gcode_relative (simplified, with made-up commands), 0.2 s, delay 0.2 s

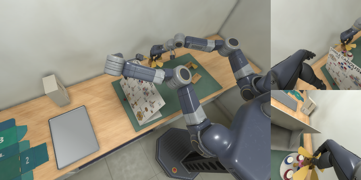R 670 -22 242, 17 -6 -98, 67 74 7, 0, tips 16 38 124, 17 53 126, 6 45 63, -10 43 56, -22 42 51. L 601 290 418, 2 -23 -97, -93 35 -10, 96, tips 15 12 123, 21 -106 124, 4 -106 125, -13 -107 122, -28 -104 102. Base. Camera 198 537 981, 39 -33 -86, -60 -80 4

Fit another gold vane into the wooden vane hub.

T1 G91 G1 X0.4 Y-0.1 Z-0.3 A0.0 B0.0 C0.0 S0.5
